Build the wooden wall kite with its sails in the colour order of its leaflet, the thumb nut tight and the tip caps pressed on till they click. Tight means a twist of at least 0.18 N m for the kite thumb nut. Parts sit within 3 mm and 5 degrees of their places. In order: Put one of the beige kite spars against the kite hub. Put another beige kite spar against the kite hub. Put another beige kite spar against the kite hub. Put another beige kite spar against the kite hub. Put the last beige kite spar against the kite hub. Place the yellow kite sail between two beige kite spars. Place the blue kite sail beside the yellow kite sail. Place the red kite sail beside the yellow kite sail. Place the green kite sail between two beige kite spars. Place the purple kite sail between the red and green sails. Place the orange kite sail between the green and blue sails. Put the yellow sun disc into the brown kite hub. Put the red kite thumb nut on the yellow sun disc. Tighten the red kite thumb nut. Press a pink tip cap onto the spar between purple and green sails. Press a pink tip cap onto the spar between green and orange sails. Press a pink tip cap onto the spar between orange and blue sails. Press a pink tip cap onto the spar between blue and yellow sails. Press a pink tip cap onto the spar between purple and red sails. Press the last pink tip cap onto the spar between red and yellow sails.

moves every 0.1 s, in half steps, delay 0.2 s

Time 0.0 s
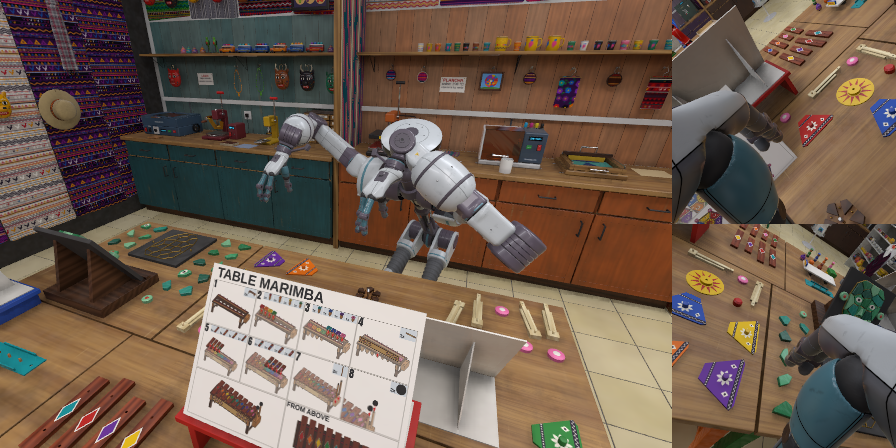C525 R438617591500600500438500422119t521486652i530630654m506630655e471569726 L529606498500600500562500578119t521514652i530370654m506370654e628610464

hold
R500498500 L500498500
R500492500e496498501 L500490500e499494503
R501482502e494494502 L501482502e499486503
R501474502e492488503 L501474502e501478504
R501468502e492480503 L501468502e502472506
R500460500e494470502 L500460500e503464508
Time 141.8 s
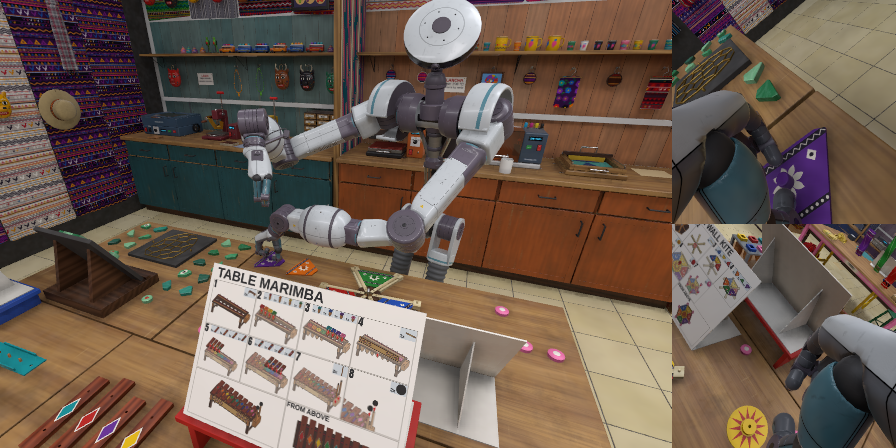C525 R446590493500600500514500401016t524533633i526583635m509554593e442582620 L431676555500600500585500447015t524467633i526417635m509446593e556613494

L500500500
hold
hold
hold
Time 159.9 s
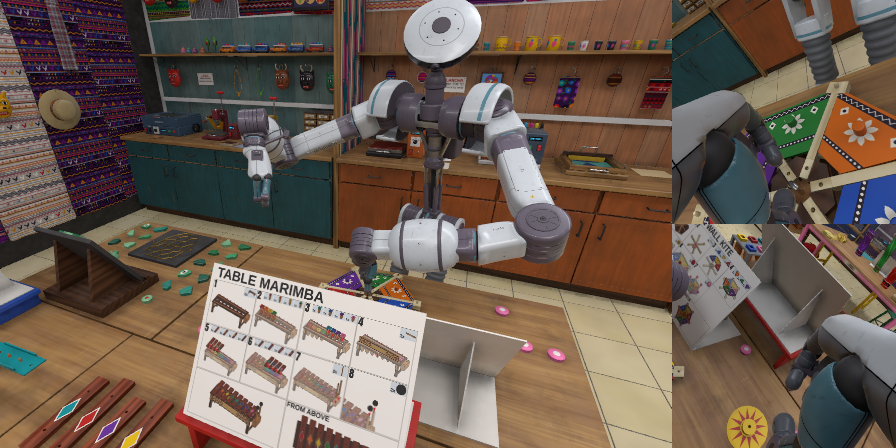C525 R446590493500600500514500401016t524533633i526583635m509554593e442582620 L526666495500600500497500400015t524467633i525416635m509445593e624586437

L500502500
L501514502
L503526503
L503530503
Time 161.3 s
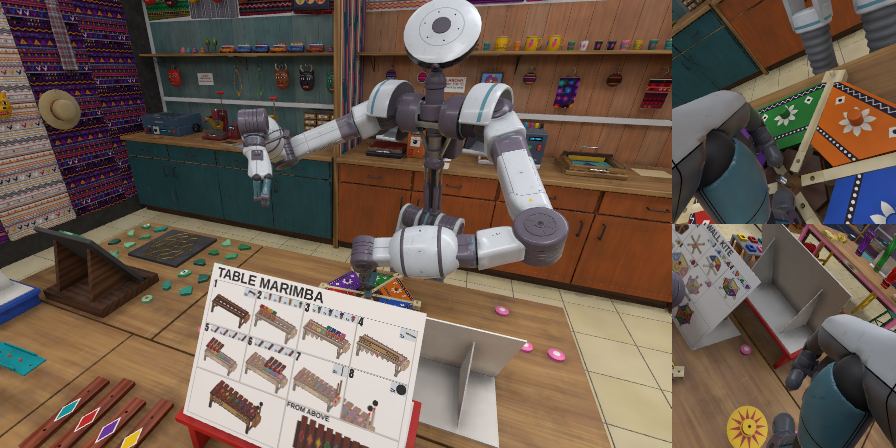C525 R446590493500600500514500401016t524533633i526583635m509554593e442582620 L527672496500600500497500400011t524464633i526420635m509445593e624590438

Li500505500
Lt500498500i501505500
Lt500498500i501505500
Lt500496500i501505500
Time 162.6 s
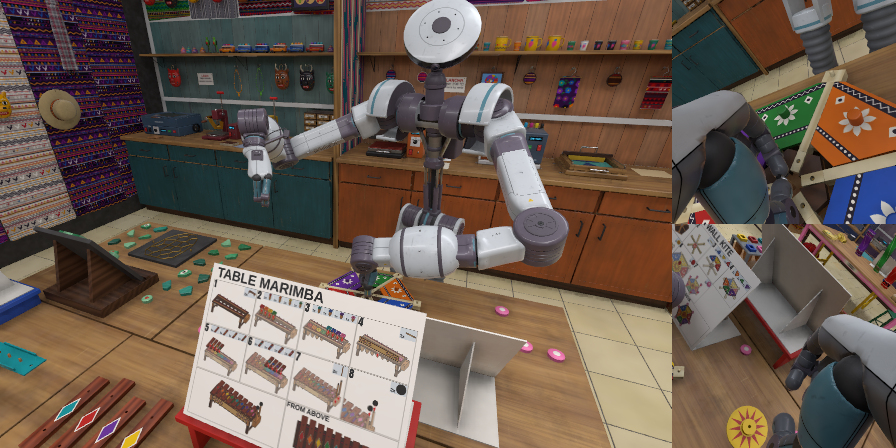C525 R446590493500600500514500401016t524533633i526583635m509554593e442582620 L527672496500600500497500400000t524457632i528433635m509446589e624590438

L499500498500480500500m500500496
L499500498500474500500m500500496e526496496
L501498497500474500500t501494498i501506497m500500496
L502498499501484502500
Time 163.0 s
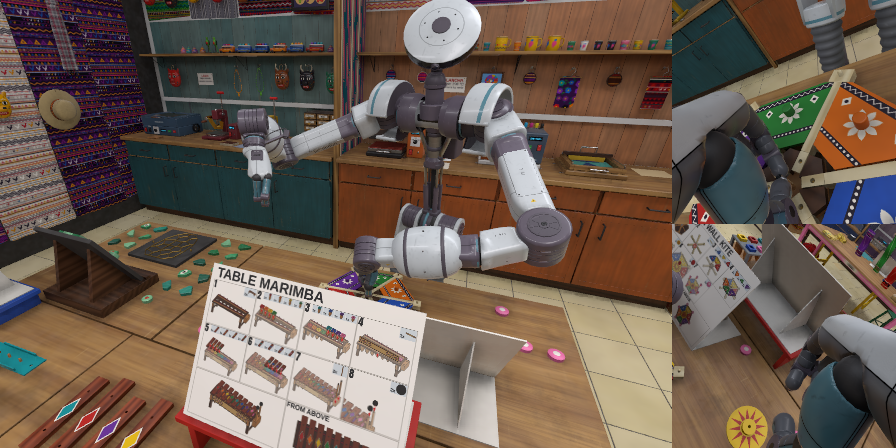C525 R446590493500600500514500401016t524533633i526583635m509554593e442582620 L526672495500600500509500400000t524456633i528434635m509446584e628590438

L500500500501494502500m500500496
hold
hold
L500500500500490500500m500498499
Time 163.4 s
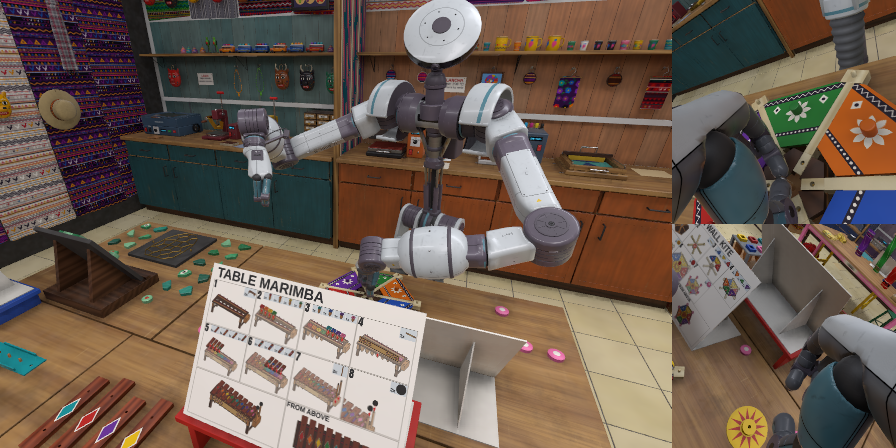C525 R446590493500600500514500401016t524533633i526583635m509554593e442582620 L527672495500600500517501401000t523456633i528434635m509446580e630589438

L500500500500478500500
L502500499500474500500
L501500497498476501500
L499498498498486501500
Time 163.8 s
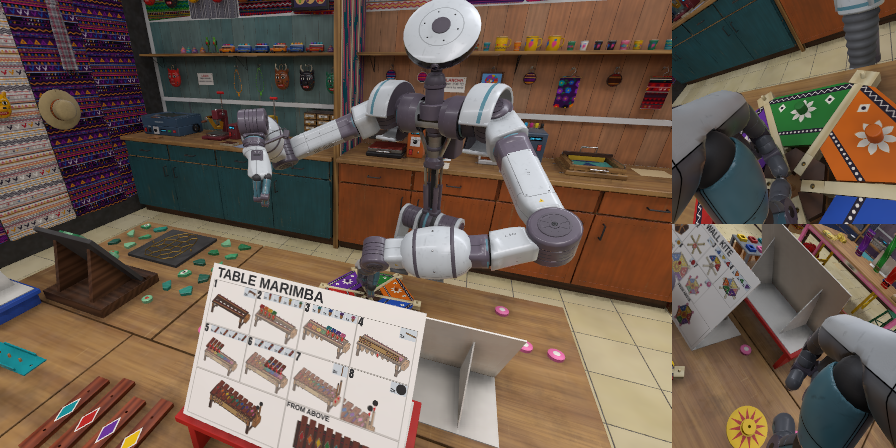C525 R446590493500600500514500401016t524533633i526583635m509554593e442582620 L527672495500600501529500404000t523456633i528434635m509444579e634590438

L500500500500494500500
L500500500
Lt503496498i501503498
Lt502497499i500502499
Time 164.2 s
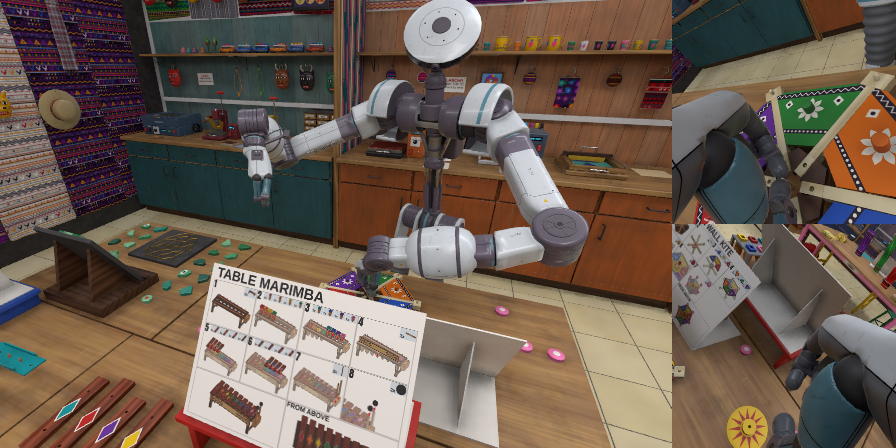C525 R446590493500600500514500401016t524533633i526583635m509554593e442582620 L527672495500600500535500406000t523456633i528434635m509444579e636590438

Lm500501502
R498516494t500497500i499504500 Lt501499500i500501500m500500501
R494544483500502500500t500493501i499507500 L500498500t499500500i500501500m500500499
R488578473500506500500t500490502i499510502 Lt500501500i500500499m500499499
R483604461500508500500t500493502i499507502 Li500499499m500500499
R482622458501508502500e521542488 Lt501501499
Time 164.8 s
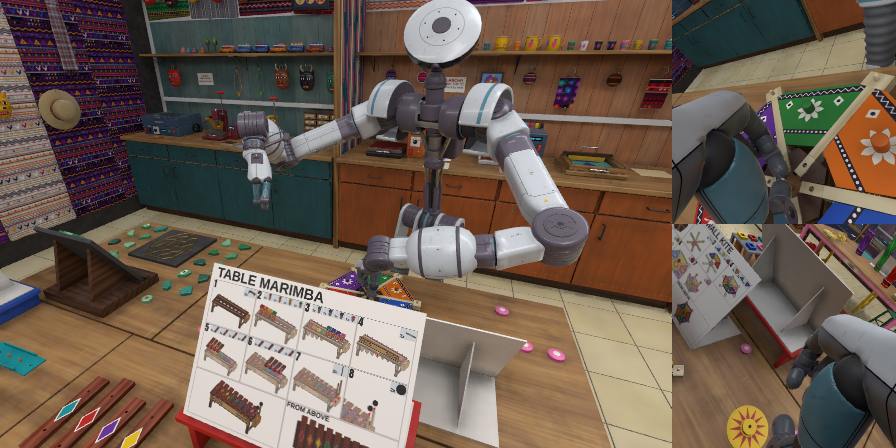C525 R445596490501600500513500401023t524528634i525589635m509554593e443586619 L527672495500600500535500406000t523457633i527433636m509444579e636590438

R481626456499508503500 L500498500i500499500
R481624456499510503500 L500494500t500505500i499495500m500500501
R483628455498510501500 L500494500t500508501i498487500m500501506
R482626453498510501500 L502480495500498500500t500510501i498486500m500500507
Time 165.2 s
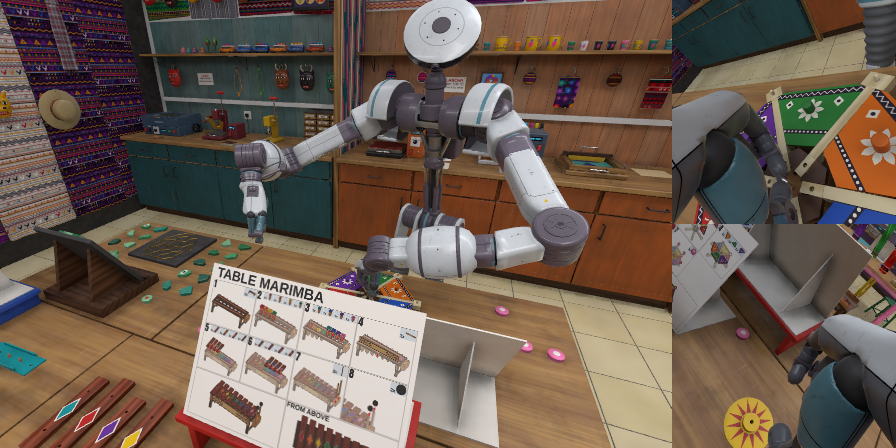C525 R441621482500600501507501400031t524523635i524594637m509554593e448595615 L527672495500600500535500406001t523459633i527431635m509444579e636589438

R481626456499508503500 L506460487500494500500t501507501m500500507
R482624458499508503500 L520448462500484500500t501503500m500500507e546462487
R485622461499508503500 L543452432500468500500t501499499m500501506e585452487
R489604470497506503500 L558464405500456500500m500501505e612450496
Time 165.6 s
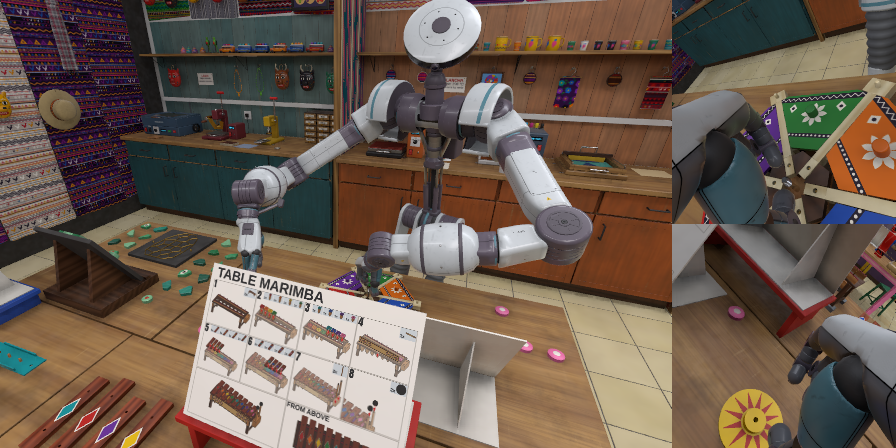C525 R437647473501600501501501400031t524523635i524594637m509554593e455605607 L527666493500600500538500407017t524469634i526417635m509444587e640585436

R496580484499504503500 L565476396501450502500t500499500e619452504
R498546494 L565478394501450502500
L565482396500450500500
R497504499 L563482395500450500500
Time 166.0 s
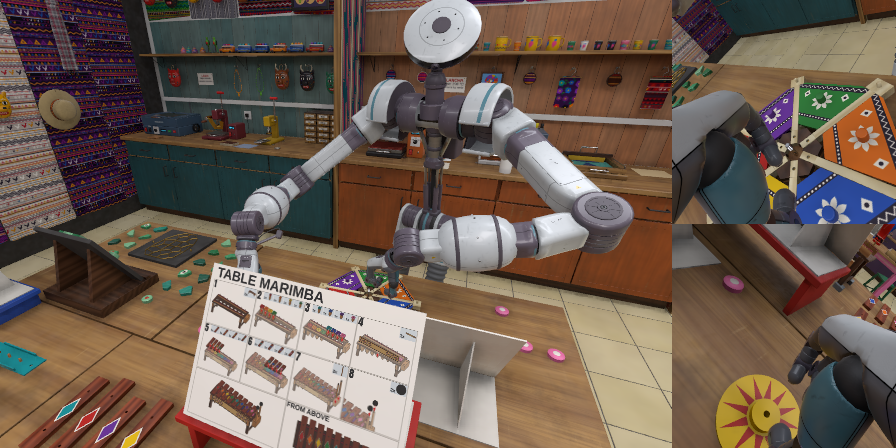C525 R435667467501600501497501400031t524523635i524594637m509554593e459610602 L539658473500600500565500424015t524467633i526416635m509446593e664575437

L562482393498450501500
L565484394500450500500e579450523
L565484394500450500500e573450524
L561482396498450501500e564454523
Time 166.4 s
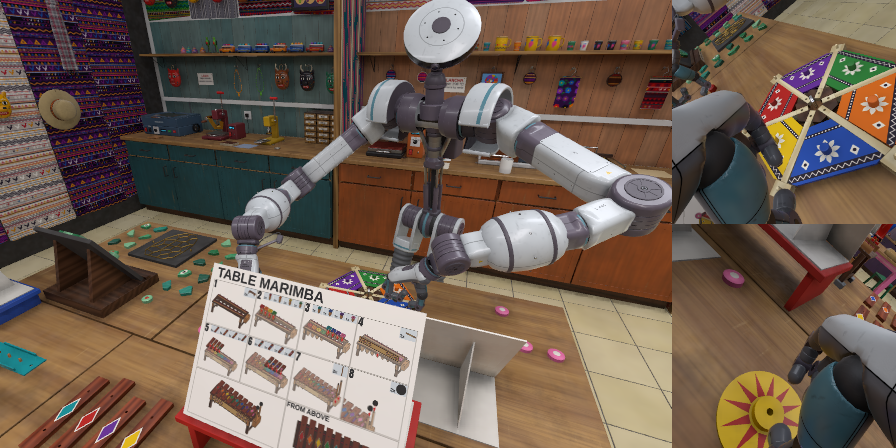C525 R435668467500600500497500400031t524523635i524594637m509554593e460610603 L552655451500600500588500453016t524467633i526416635m509446593e683565441

L559486403497454499500
L549486420497462499500
L535488440498472501500
L521496466500482500500
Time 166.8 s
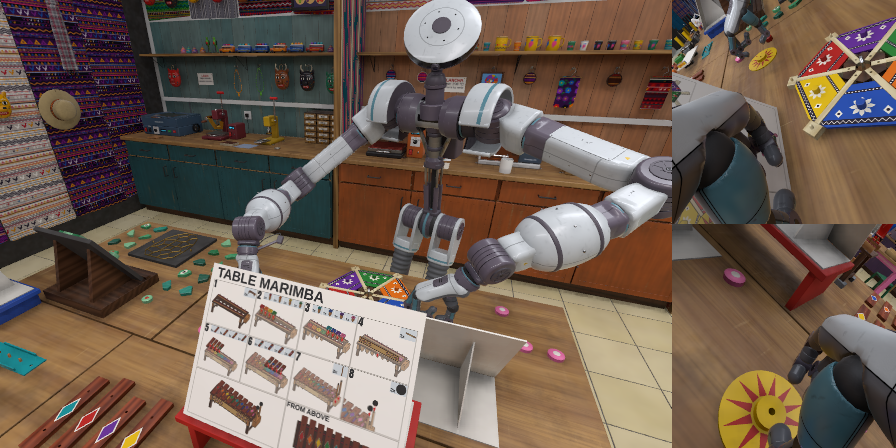C525 R435669467500600501497501400031t524523635i524594637m509554593e459611603 L565651430500600500599500486016t524467633i526416635m509446593e695557446

L510500486
hold
hold
L500500500
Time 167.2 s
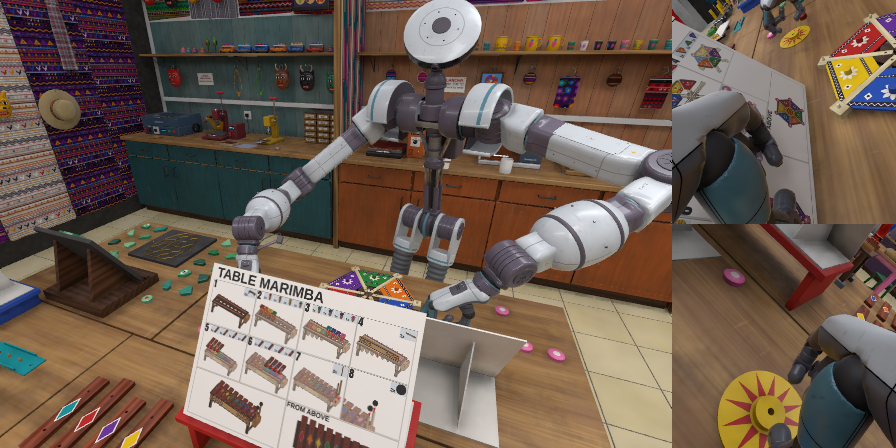C525 R435668467500600500497500400031t524523635i524594637m509554593e459611603 L569650424500600501600500497016t524467633i526416635m509446593e697555447

R500506500
R501518497
R503532497
R501538497
R500534500
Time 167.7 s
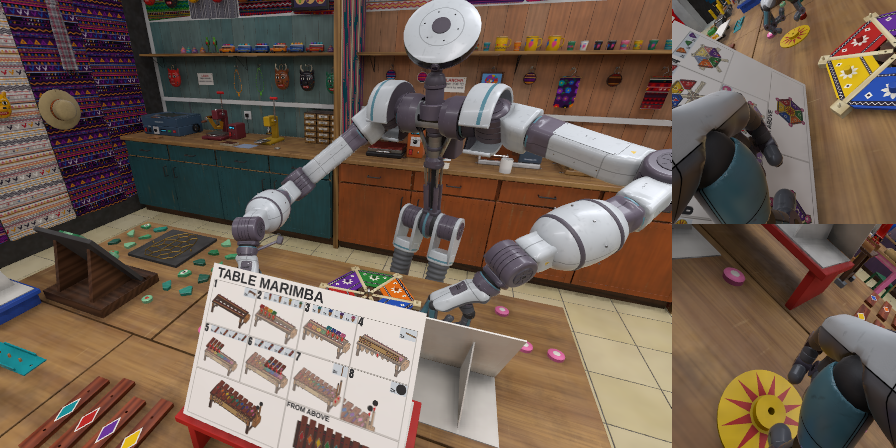C525 R435671467500600500497500400031t524523635i524594637m509554593e460612602 L569650424500600500600500497016t524467633i526416635m509446593e697555447

R500526500
R502516499
hold
L500500500
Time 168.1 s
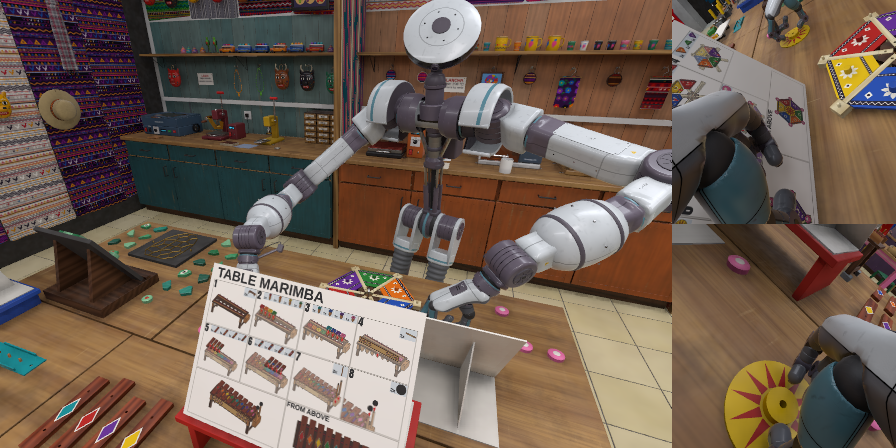C525 R435677467500600500497500400031t524523635i524594637m509554593e462613601 L569650424500600500600500497016t524467633i526416635m509446593e697555447

hold
hold
Rt500503498i500496498
Rt500505498i501495498
hold
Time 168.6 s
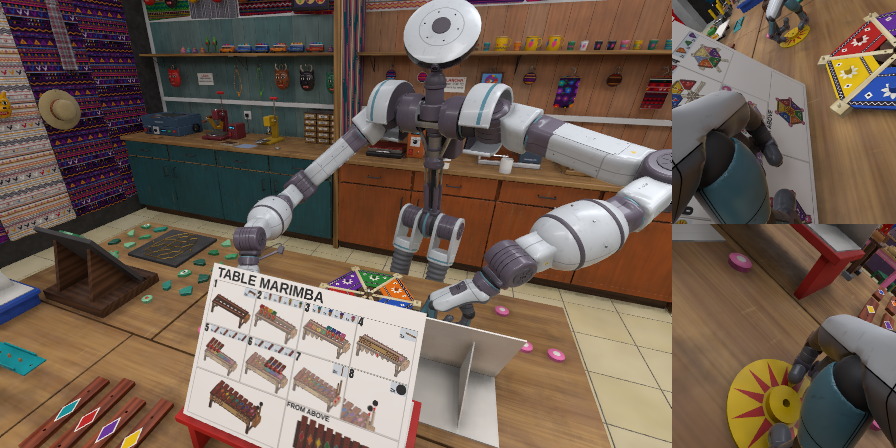C525 R435677467500600500497500400030t524523635i524593637m509554593e462614601 L569650424500600500600500497016t524467633i526416635m509446593e697555447

Ri500496500
Ri500495500
Rt500503500i500495500
Rt500504500i500495500
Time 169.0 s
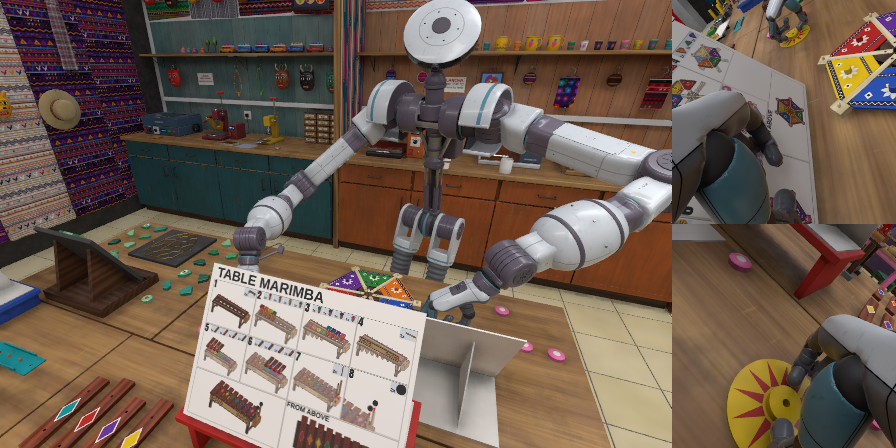C525 R435677467500600500497500400023t524528633i525587635m509554593e462613601 L569650424500600500600500497016t524467633i526416635m509446593e697555447

Rt500504500i500495500
Rt501500500i500499500
Rt500501499i500497499m500500499
Rm500500497
Rt500504499i501496499m500499496
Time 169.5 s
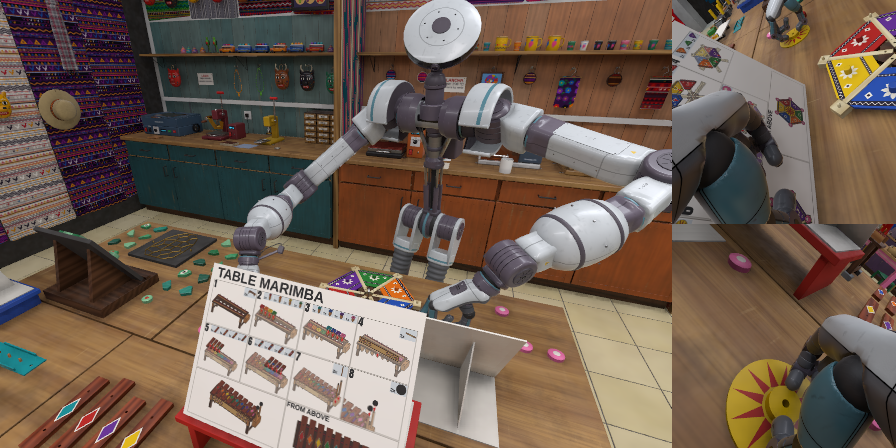C525 R435677467500600500497500400019t524530634i526583636m509554593e462613601 L569650424500600500600500497016t524467633i526416635m509446593e697555447

R501484502m500500496
R503454501m500500497
R524430506t500504499i500495498
R562424517i500494498m500500498e486486537
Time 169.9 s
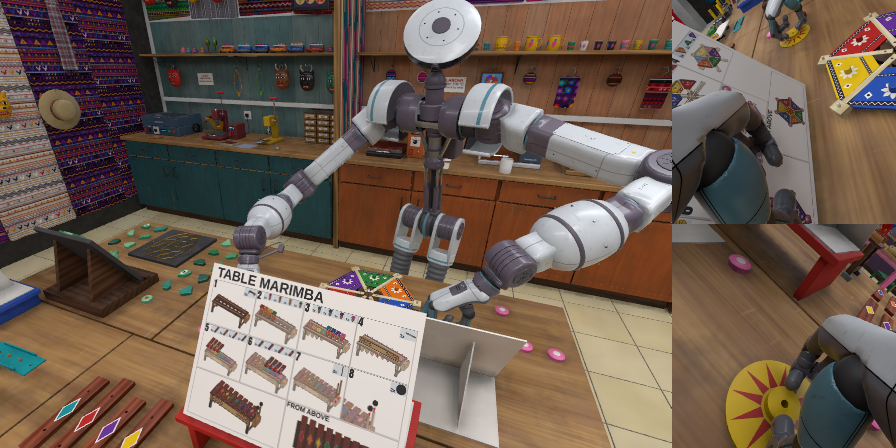C525 R435673467500600501497501400017t524531634i526582636m509554588e461613602 L569650423500600500600500497016t524467633i526416635m509446593e697555447

R597444532500500500500t500505498i501493498m500500497
R615466538
R624488539t500507497i501492497m500501497
R628498539
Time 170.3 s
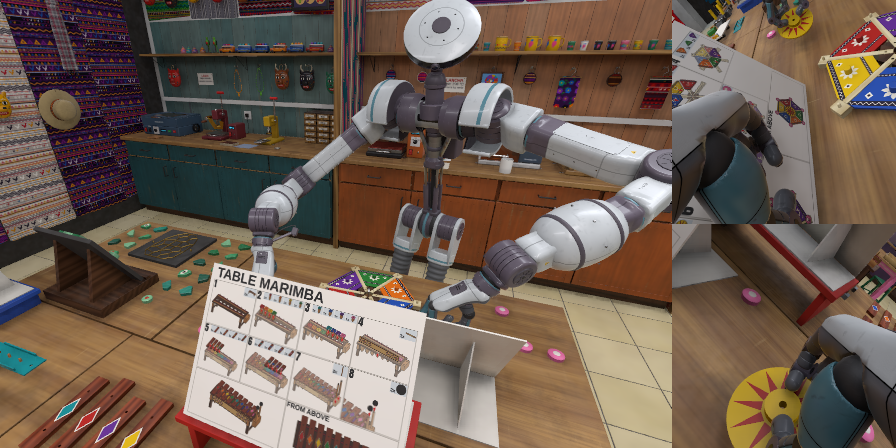C525 R453661472499600500497500400017t524531634i526582636m509554585e460612611 L569650424500600500600500497016t524467633i526416635m509446593e697555447

R627500537t500508497i501491496m500501497
R628502539
R628502539i502490496m500500497
R627500537
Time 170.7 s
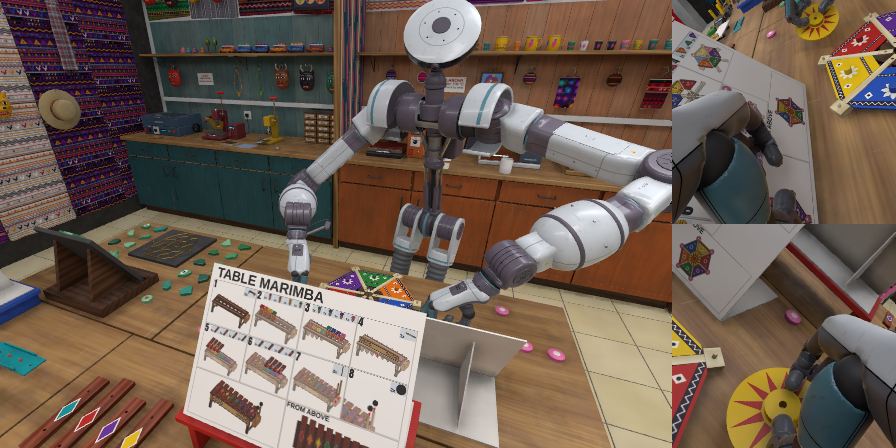C525 R480661480499600500497499400017t524531634i526582636m509556581e466619619 L569650423500600500600500497016t524467633i526416635m509446593e697555447

R626500538
R626502538
R626506538
R620510536
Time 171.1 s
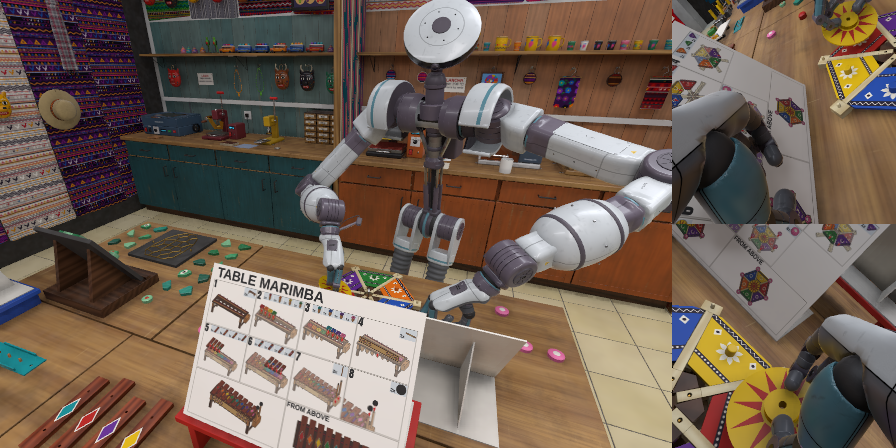C525 R510661489500600499497499400017t524531634i526582636m509555580e474626623 L569650424500600500600500497016t524467633i526416635m509446593e697555447

R597516530
R563526519e529520504
R531528510
R512520504
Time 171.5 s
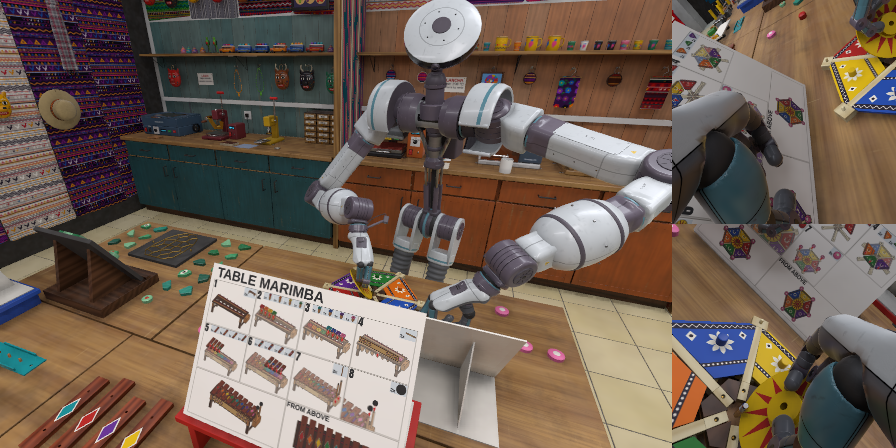C525 R527663494500600499497499400017t523531634i526582636m509555580e483633624 L569650424500600500600500497016t524467633i526416635m509446593e697555447

Rt501509496m500501499
hold
hold
R497486499
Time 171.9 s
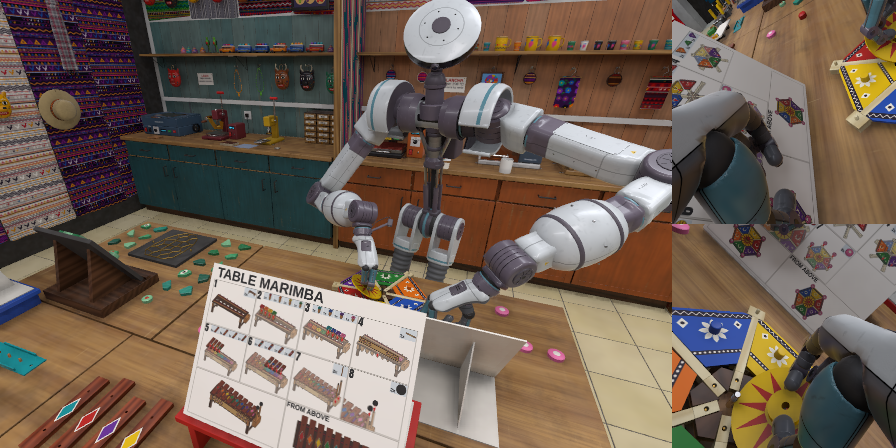C525 R528666495500600500497500400018t523531634i526582636m509556579e484634625 L569650424500600500600500497016t524467633i526416635m509446593e697555447

R492472501
R473458508
R455456517
R438468523
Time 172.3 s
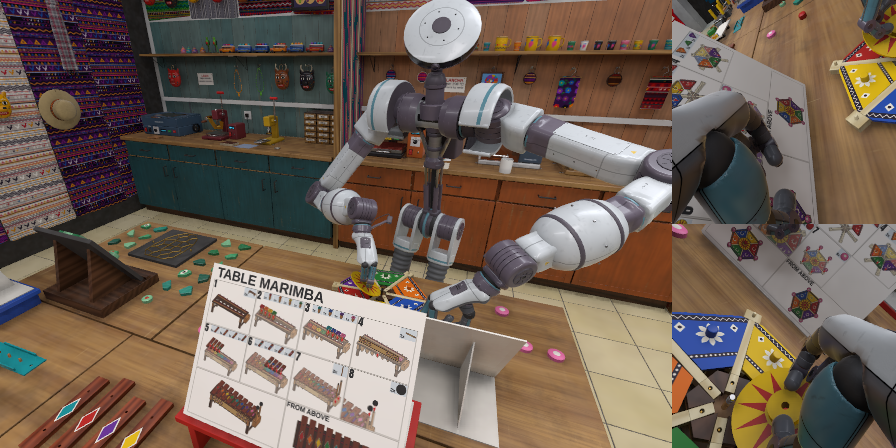C525 R526661496500600500497500400018t524531634i526582636m509556579e481632624 L569650423500600500600500497016t524467633i525416635m509446593e697555447

R429486527
R425494528
R423496527
R424498526
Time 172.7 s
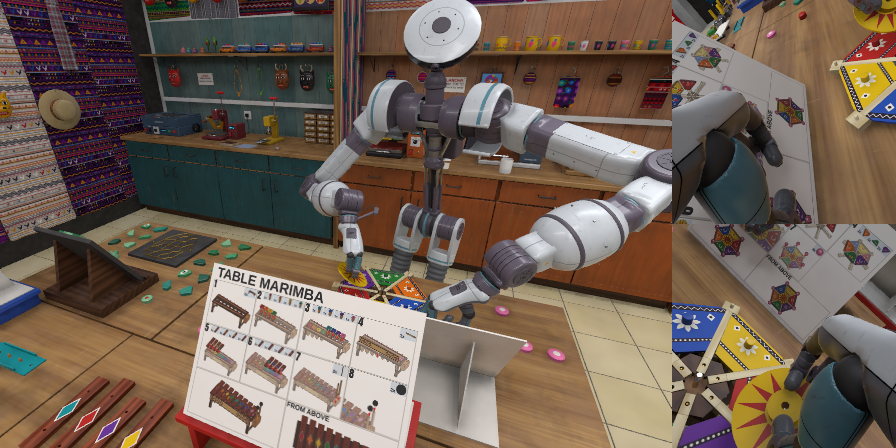C525 R512656501500600500497500400018t524531634i526582636m509556579e473624633 L569650424500600500600500497016t524467633i525416635m509446593e697555447

R425500528
R425500528e466452547
R423502529
R423502529
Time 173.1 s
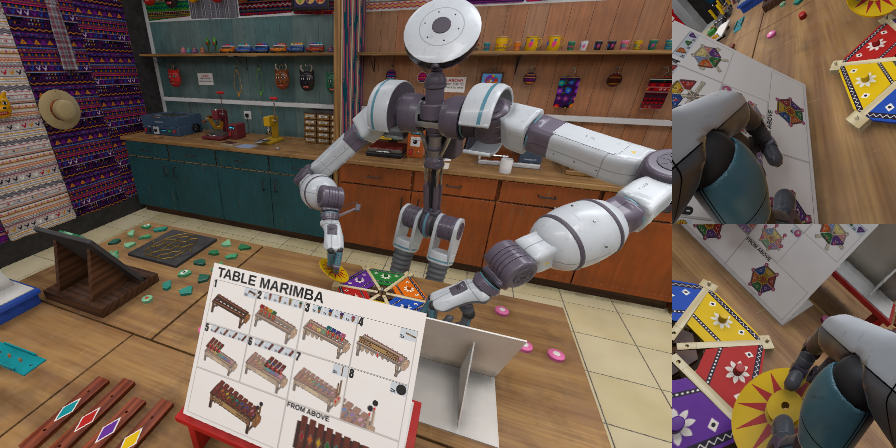C525 R496656507500600500497500400018t524531634i526582636m509556579e467615643 L569650424500600500600500497016t524467633i526416635m509446593e697555447

R425506528
R427514528
R433522525t502509496
R444538521
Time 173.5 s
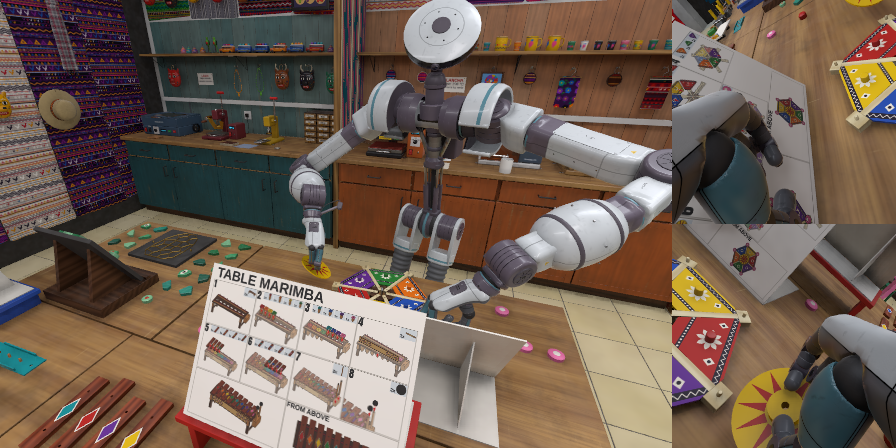C525 R478658514500600500497500400018t524531634i526582636m509556579e462606651 L569650424500600500600500497016t524467633i526416635m509446593e697555447

R461550515
R482548509
R493534503
R493526498
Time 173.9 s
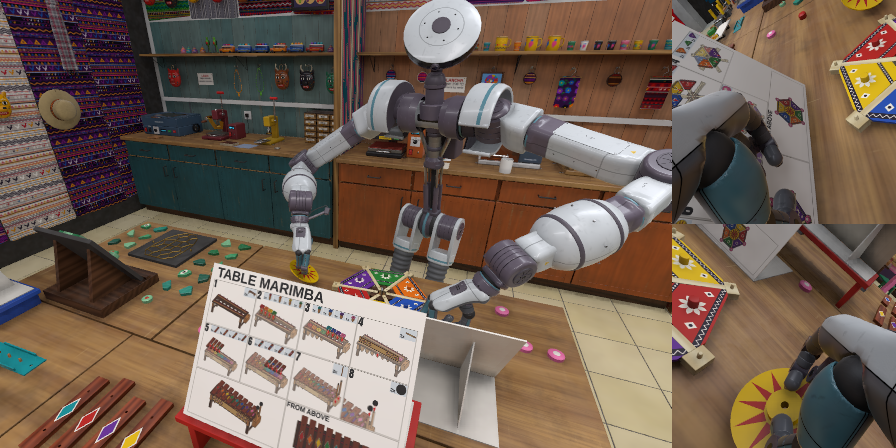C525 R472666516501600500497500400018t525531634i526582636m509556579e462604655 L569650424500600500600500497016t524467633i526416635m509446593e697555447

R489524498
R489522498
R489522498
R490520497
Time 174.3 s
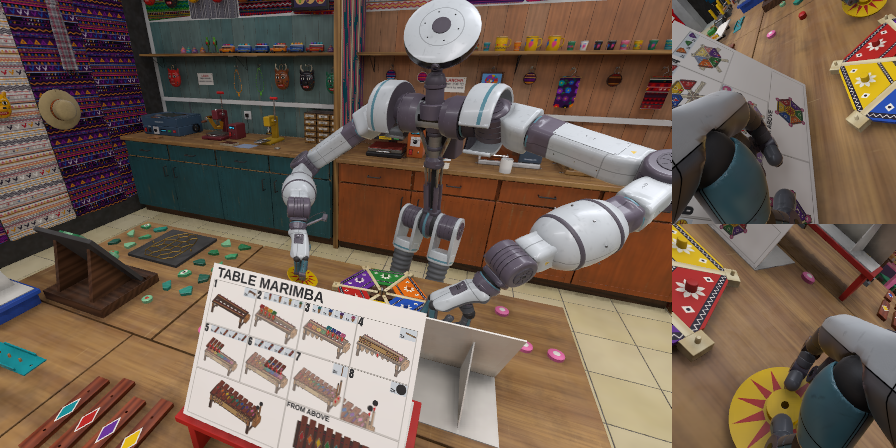C525 R469671516500600500497500400018t525531634i526582636m509556579e463605655 L569650423500600500600500497016t524467633i525416635m509446593e697555447

R491520499
R496518500
R498514501
R498508501
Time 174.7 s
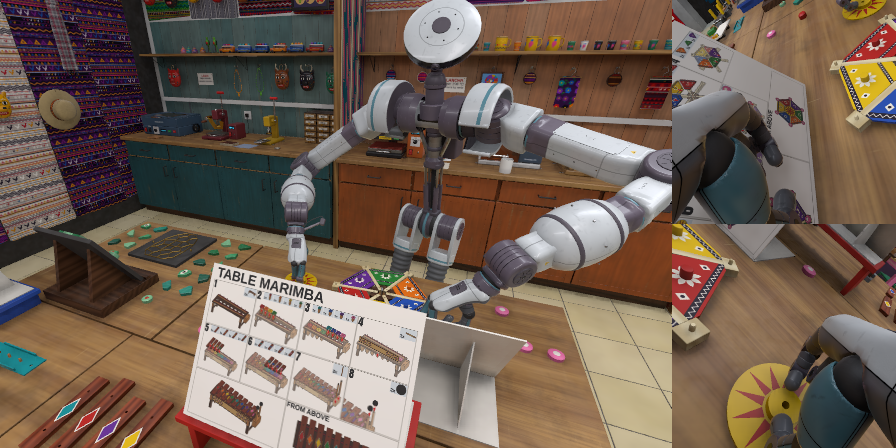C525 R468676516500600500497500400018t525531634i526582636m509556579e464607654 L569650424500600500600500497016t524467633i526416635m509446593e697555447

hold
R500502500
hold
Rt500507497i501492497 L497502503500498500500
Rt500502499i500497499 L488506526498488501500
Rt500499500i500501500 L479512553498478501500
